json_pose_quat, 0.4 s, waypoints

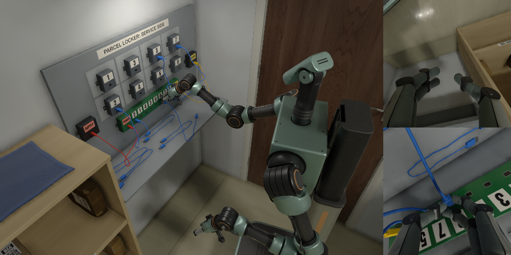R 785 -320 991, 71 -10 -69, 46 81 36, 0, tips 0 -9 143, 12 15 146, -12 -4 139. L 367 231 713, 56 -12 -82, 47 86 20, 26, tips 0 22 145, 12 -22 147, -12 -21 146. Base. Camera 98 849 1849, 32 -71 -62, -93 -37 -5
{"right": {"position": [0.785, -0.320, 0.991], "rotation": [0.384, 0.297, 0.871, 0.075], "gripper": 0.000, "thumb": [0.000, -0.009, 0.143], "index": [0.012, 0.015, 0.146], "middle": [-0.012, -0.004, 0.139]}, "left": {"position": [0.367, 0.231, 0.713], "rotation": [0.298, 0.264, 0.917, 0.023], "gripper": 0.026, "thumb": [0.000, 0.022, 0.145], "index": [0.012, -0.022, 0.147], "middle": [-0.012, -0.021, 0.146]}, "base": [0.000, 0.000, 0.000]}

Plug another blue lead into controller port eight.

{"right": {"position": [0.797, -0.323, 0.988], "rotation": [0.385, 0.298, 0.870, 0.075], "thumb": [0.000, 0.019, 0.126], "index": [0.012, -0.020, 0.127], "middle": [-0.012, -0.013, 0.134]}, "left": {"thumb": [0.000, 0.021, 0.145], "index": [0.012, -0.022, 0.146]}, "base": [0.001, 0.000, 0.000]}
